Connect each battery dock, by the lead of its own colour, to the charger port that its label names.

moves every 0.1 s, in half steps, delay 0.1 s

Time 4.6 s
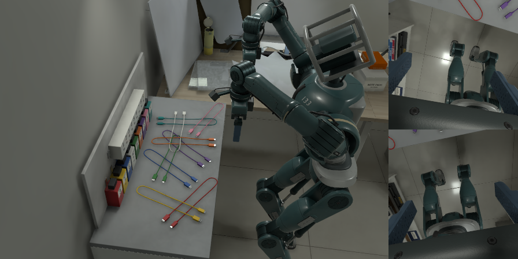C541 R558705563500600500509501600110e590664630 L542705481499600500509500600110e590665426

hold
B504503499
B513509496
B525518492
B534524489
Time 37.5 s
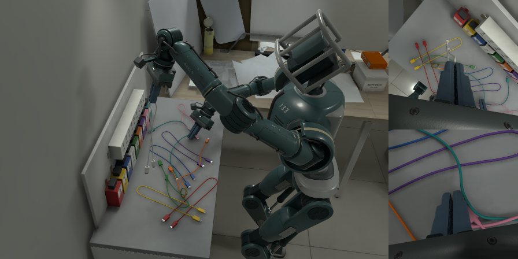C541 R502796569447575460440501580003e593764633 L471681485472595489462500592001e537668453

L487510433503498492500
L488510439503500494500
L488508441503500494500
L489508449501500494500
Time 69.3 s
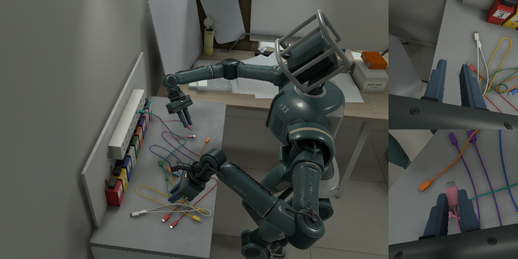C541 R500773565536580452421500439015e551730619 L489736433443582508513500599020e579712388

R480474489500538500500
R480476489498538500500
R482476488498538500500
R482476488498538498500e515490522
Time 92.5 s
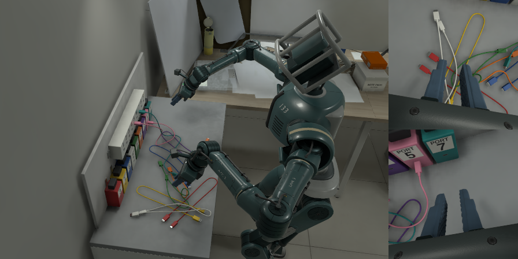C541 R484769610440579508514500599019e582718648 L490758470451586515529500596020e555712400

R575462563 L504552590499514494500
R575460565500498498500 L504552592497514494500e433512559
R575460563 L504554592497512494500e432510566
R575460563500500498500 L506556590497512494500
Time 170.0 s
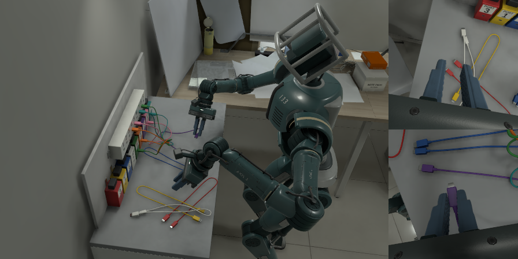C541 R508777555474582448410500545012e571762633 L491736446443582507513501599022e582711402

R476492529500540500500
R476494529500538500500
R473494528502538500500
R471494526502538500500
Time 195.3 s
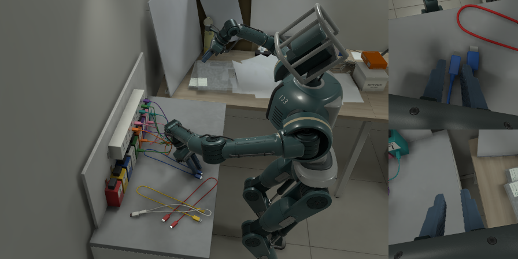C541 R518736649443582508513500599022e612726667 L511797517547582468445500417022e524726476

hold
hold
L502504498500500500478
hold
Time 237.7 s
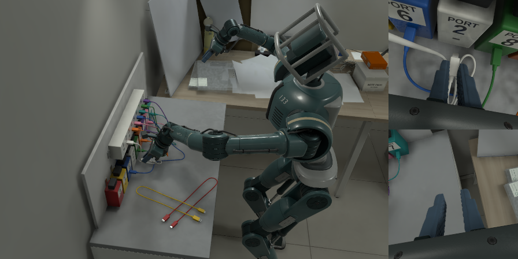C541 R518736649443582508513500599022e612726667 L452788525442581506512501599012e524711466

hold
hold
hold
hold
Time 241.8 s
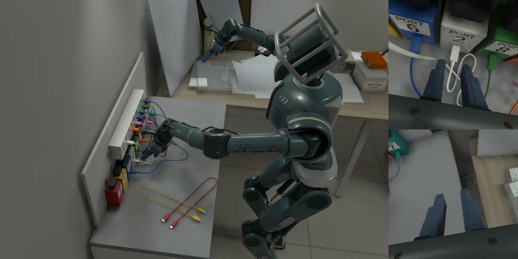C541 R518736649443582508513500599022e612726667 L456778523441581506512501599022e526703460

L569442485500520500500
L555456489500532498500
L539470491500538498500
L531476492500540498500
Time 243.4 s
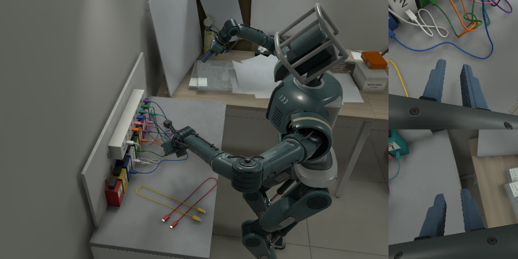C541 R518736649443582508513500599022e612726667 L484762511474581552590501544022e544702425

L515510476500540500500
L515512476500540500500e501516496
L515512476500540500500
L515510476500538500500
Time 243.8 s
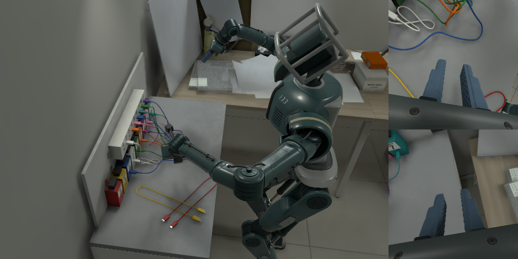C541 R518736649443582508513500599022e612726667 L488764506491581558599500516022e546707423

L515510476500538500500
L515510476500540500500
L515512478500540500500
L515512478498540500500
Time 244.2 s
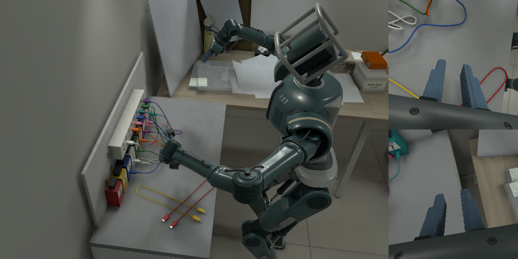C541 R518736649443582508513500599022e612726667 L491766501507581558599500487022e545710423

L515512478498540500500e488504514
L515510478500538500500e488500514
L515510476500538500500
L515510476500538500500
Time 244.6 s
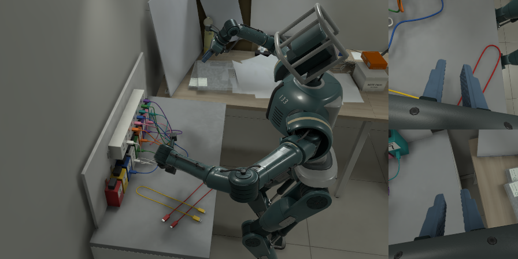C541 R518736649443582508513500599022e612726667 L494768496524582553591500459022e543712426

L515510476500540500500
L513510476500540500500
L513510478500538500500
L515512476500538500500
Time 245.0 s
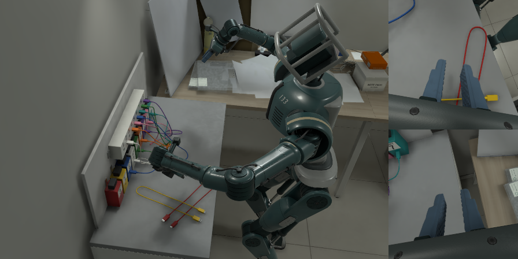C541 R518736649443582508513500599022e612726667 L498770490539582542573500432022e539714430

L515512476500540500500e492498515
L515510476500538500500
L515510478500538500500
L515512478500540500500
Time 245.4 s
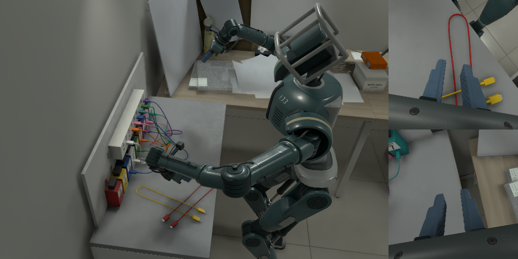C541 R518736649443582508513500599022e612726667 L501773485550582530551500414022e537714433

L513510476500540502500
L515510476498538502500
L515510476498538500500
L515510476500538500500e495498507
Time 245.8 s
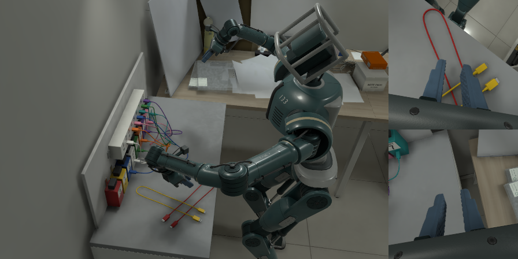C541 R518736649443582508513500599022e612726667 L504775481555582516528500404022e536715434

L515512476500540500500e497496504
L515510478500540500500e499496504
L515510478500538500500e498498502
L515512476500538500500e500498500
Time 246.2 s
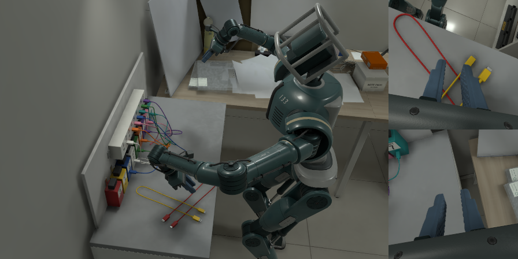C541 R518736649443582508513500599022e612726667 L507777475557582497495500400022e536714435

L515514476500538500500
L515518476500538500500
L517530474500538500500
L519540473500534500500
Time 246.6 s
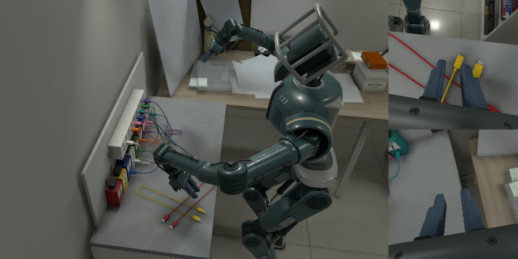C541 R518736649443582508513500599022e612726667 L511781470554582481467500405022e536715434

L512544480500522500500
L505542491500512500500
L502528498
hold
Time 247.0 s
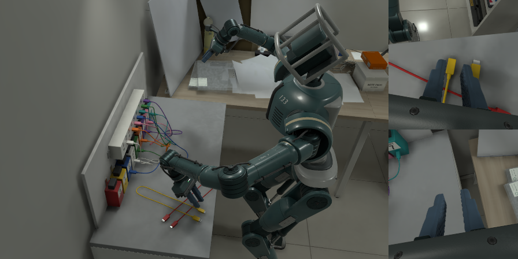C541 R518736649443582508513500599022e612726667 L513789467551582473454500411022e536718434

hold
hold
L502514498
L506526497500498500500e498506502
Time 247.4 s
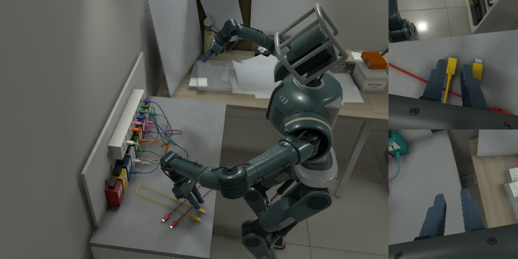C541 R518736649443582508513500599022e612726667 L513791467550582473454500411022e536719434

Re500496500 L506530497
L502524500
L502516500
hold
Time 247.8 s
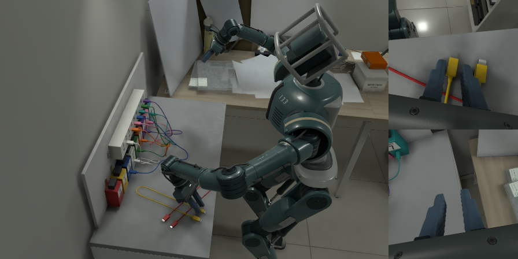C541 R518736649443582508513500599022e612726667 L514796466551582474455499411022e536720435

hold
L500498500502500500478
hold
L498500500500500500500
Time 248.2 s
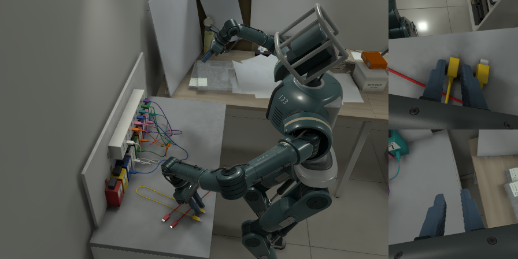C541 R518736649443582508513500599022e612726667 L514797466551582474454500411016e536720434

hold
L500500500
hold
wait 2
L500484500
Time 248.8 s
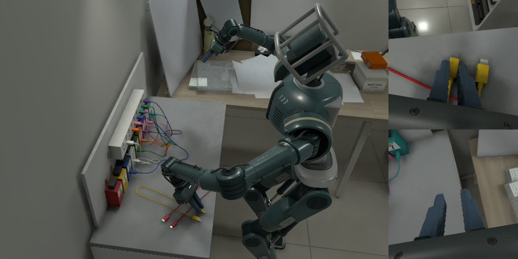C541 R518736649443582508513500599022e612726667 L514797466551582474454500411012e536721435

L498468500500498500500
L494452503500488500500
L490446503500476500500
L485454506500468500500
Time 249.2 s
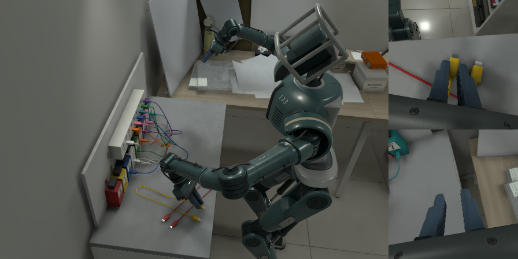C541 R518736649443582508513500599022e612726667 L513789467552582477460500408012e537718433

L483468508500464498500
L479478509500462498500
L479486509500462498500
L479492509500462498500
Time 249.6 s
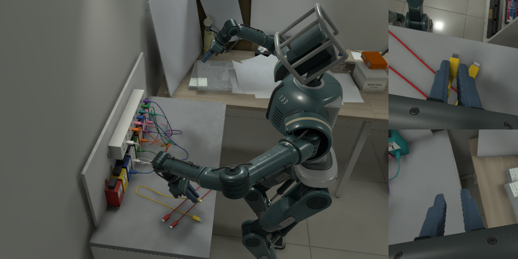C541 R518736649443582508513500599022e612726667 L509782468557582492486500401012e537717432

L477494509498462500500e498498502
L477496509498462500500e498496502
L477498511500462500500
L477500511500462500500
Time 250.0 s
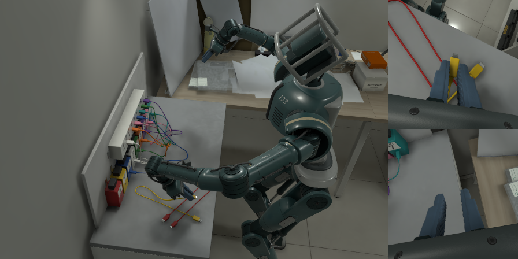C541 R518736649443582508513500599022e612726667 L504781471557581510517500401012e537717433

L477502509500462500500
L477502509500462500500
L477500509500462500500
L477500509500462500500
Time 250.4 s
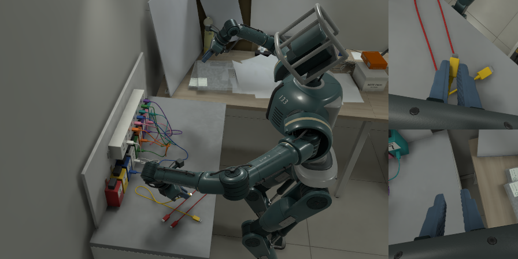C541 R518736649443582508513500599022e612726667 L499781472553581524541500409012e537718432

L477500511500462500500e503500494
L475500511500462500500e505496493
L475500509500462500500
L477500509502462500500
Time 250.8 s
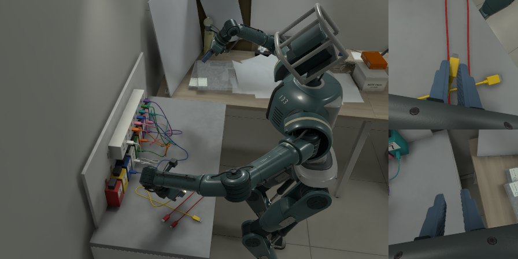C541 R518736649443582508513500599022e612726667 L494781475545581538565500424012e538718431

L477500509502462500500
L477500511500462500500
L477500511500462500500
L477500509500462500500
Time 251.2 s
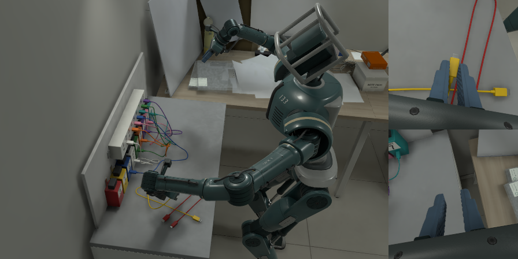C541 R518736649443582508513500599022e612725667 L488781477531581550585500448012e541719427

L477500509500462500500e514494484
L477500511500462500500e510490487
L477500511500464500500
L477500509500462500500
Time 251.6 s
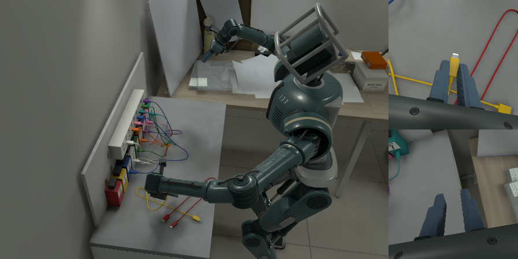C541 R518736649443582508513500599022e612725667 L484781479516581557596500473012e544718425

L477500509500462500500
L477500509502462502500
L475500509500462502500
L477502509500462500500
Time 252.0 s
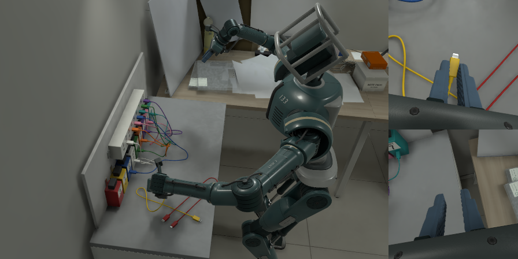C541 R518736649443582508513500599022e612725667 L479781481501580560600501498012e546718422

L477502511500462500500
L477502511500462500500e505486493
L475500511500462500500
L475500509500462500500
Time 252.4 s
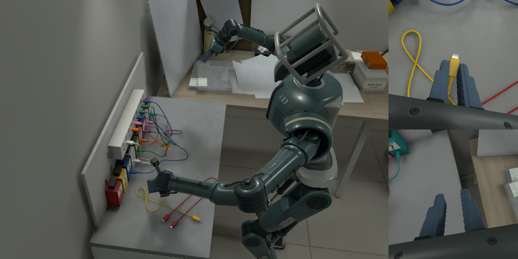C541 R518736649443582508513500599022e612726667 L473782483482580557596501530012e548716420

L477502509500462500500
L477502509500462502500
L477502511500462502500
L477502511500462500500
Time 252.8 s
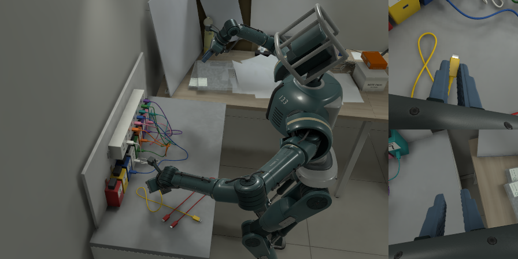C541 R518736649443582508513500599022e612726667 L468782485466580550584501555012e547713421

L477502511500462500500e486470516
L477504509500462500500e483470520
L477504509502462500500e483482520
L477504509502460500500e482504518
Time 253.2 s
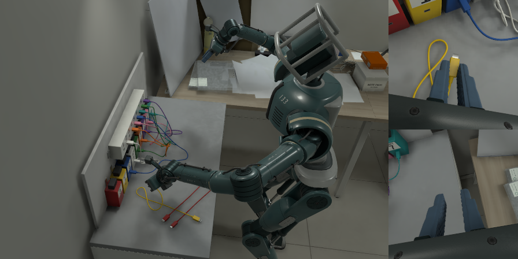C541 R518736649443582508513500599022e612726667 L464783487454579539566501575012e544709425

L475502509500460500500e484504518
L477504509500460500500
L475506509500460502500
L473506510500460502500
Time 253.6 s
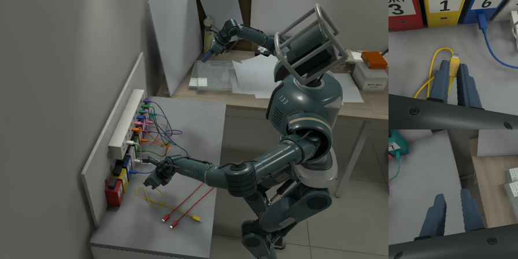C541 R518736649443582508513500599022e612726667 L458784489444579525541501591012e540709430

L469508508500462500500
L463514509500464500500
L457520510500468500500
L459520509500480500500
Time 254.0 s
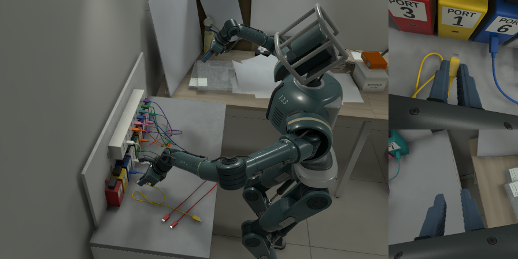C541 R518736649443582508513500599022e612726667 L452786491440579511519501598012e535712436

L467518506
L480512503
hold
hold
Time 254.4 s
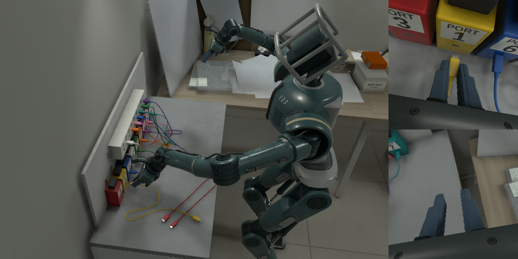C541 R518736649443582508513500599022e612726667 L446789492439579507513501599012e531715443

hold
L494498499500498500500
L486498498500496500500
L486500500
L488502500
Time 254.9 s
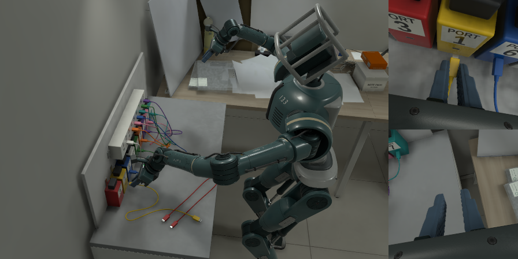C541 R518736649443582508513500599022e612726667 L444789492439579507512501599012e530716445

L490502499
L490502501
L488504502
L484502502
